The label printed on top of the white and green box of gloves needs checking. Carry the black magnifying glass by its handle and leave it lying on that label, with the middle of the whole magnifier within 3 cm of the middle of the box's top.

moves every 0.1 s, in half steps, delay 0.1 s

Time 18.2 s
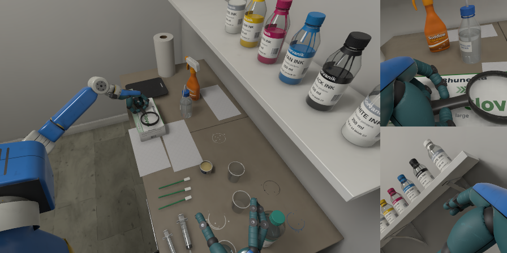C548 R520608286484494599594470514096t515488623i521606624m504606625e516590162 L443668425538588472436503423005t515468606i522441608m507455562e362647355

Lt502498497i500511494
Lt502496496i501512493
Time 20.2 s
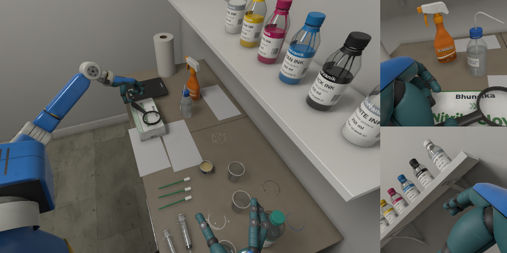C548 R520608286484494599594470514096t515488623i521606624m504606625e516590162 L438651429538588472437503423029t516483607i516422608m506457574e361639360

L440458551
L449466542
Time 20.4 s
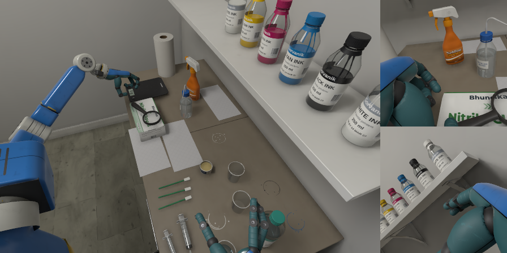C548 R520608286484494599594470514096t515488623i521606624m504606625e516590162 L432646435538588472437503423029t516483607i516422608m506457574e362635362

L457470533
L469478522
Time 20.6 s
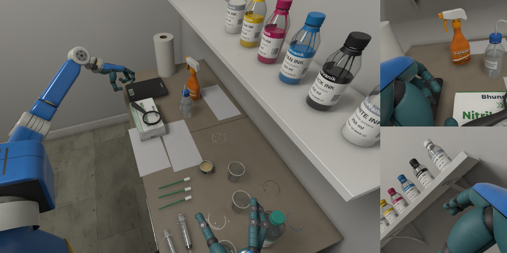C548 R520608286484494599594470514096t515488623i521606624m504606625e516590162 L427643439538588472436503423029t516483607i516422608m506457574e363631364

hold
L496494501
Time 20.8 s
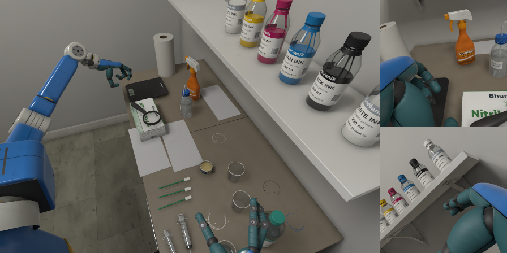C548 R520608286484494599594470514096t515488623i521606624m504606625e516590162 L424641442538588471436503423029t516483607i516422608m506457574e364629366

hold
hold
hold
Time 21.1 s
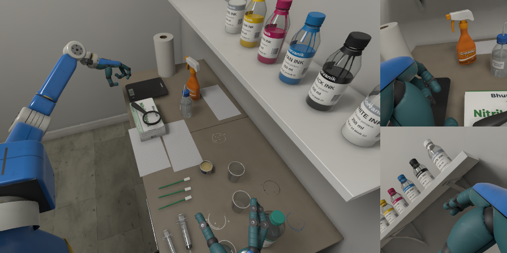C548 R520608286484494599594470514096t515488623i521606624m504606625e516590162 L423641443538588472436503423029t516483607i516422608m506457574e364628366

hold
hold
L499498498
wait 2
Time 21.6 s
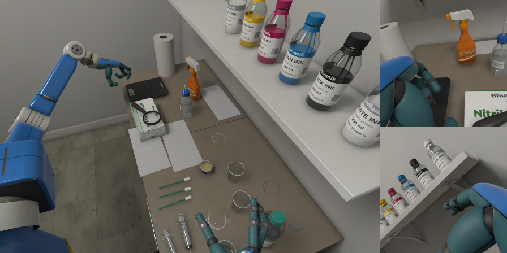C548 R520608286484494599594470514096t515488623i521606624m504606625e516590162 L423641443538588472437503423029t516483607i516422608m506457574e364628366

hold
L499496496
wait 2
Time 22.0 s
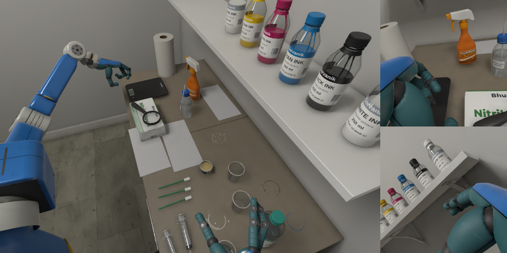C548 R520608286484494599594470514096t515488623i521606624m504606625e516590162 L423641443538588472436503423029t516483607i516422608m506457574e364628366

hold
hold
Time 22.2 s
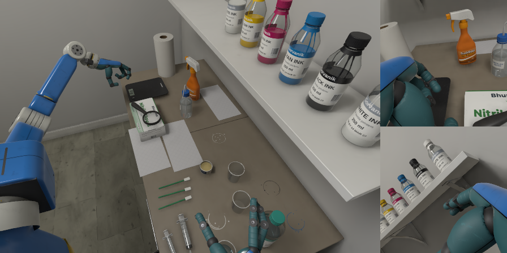C548 R520608286484494599594470514096t515488623i521606624m504606625e516590162 L423641443538588472437503423029t516483607i516422608m506457574e364628366

hold
hold
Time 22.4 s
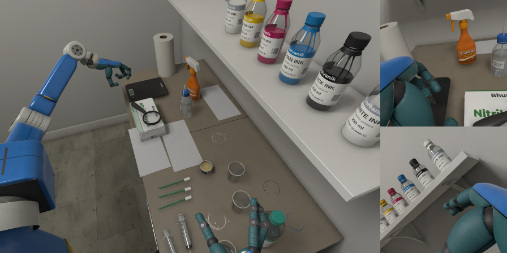C548 R520608286484494599594470514096t515488623i521606624m504606625e516590162 L423641443538588472437503423029t516483607i516422608m506457574e364628366

hold
hold
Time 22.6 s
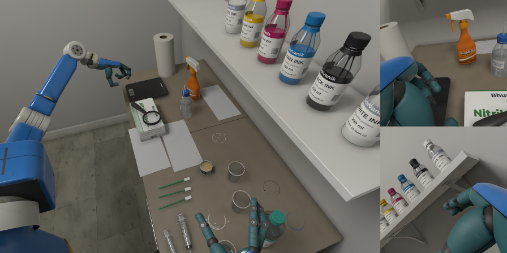C548 R520608286484494599594470514096t515488623i521606624m504606625e516590162 L423641443538588472437503423029t516483607i516422608m506457574e364628366

hold
hold
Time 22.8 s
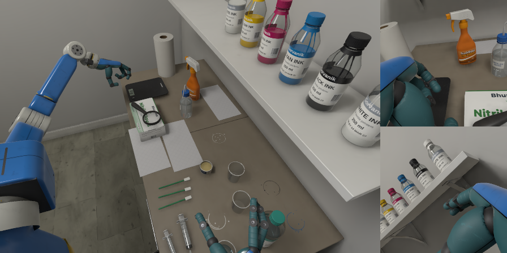C548 R520608286484494599594470514096t515488623i521606624m504606625e516590162 L423641443538588472437503423029t516483607i516422608m506457574e364628366

done
